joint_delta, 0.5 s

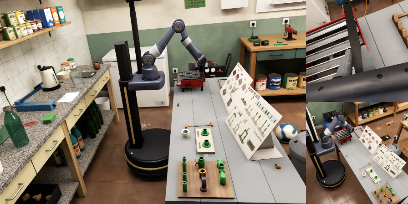R joints -1 52 92 -116 -55 -134, 511 171 169, 4 74 -67, 100 -6 0, 20. Torso joints 586. Base. Camera 406 -1937 914, -16 88 -44, 99 13 -10

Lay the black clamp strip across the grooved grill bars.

R457520468490488508480 B500500500
